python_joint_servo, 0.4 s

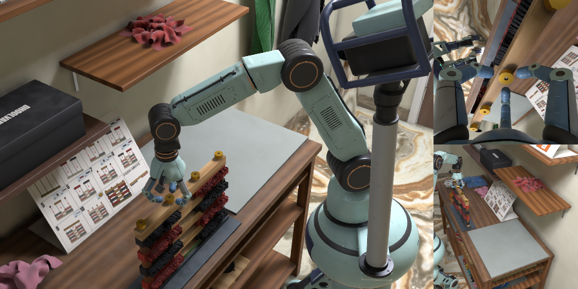R joints -19 17 92 -2 64 50, 466 159 290, 0 1 -100, 86 -51 0, 41, tips 0 -30 133, 24 14 133, -24 14 132. Torso joints 285. Base. Camera 191 1180 1289, 11 -78 -61, -99 -14 -1
arm.servo_j([-0.330, 0.294, 1.609, -0.037, 1.114, 0.873])
arm.gripper.move(0.041)
arm.move_thumb(0.000, -0.030, 0.133)
arm.move_index(0.024, 0.014, 0.133)
arm.move_middle(-0.024, 0.014, 0.132)
torso.move(0.285)
base.move(0.000, 0.000, 0.000)

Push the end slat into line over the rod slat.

arm.servo_j([-0.330, 0.298, 1.622, -0.037, 1.096, 0.786])
arm.gripper.move(0.025)
arm.move_thumb(0.000, -0.024, 0.131)
arm.move_index(0.019, 0.011, 0.131)
arm.move_middle(-0.018, 0.010, 0.130)
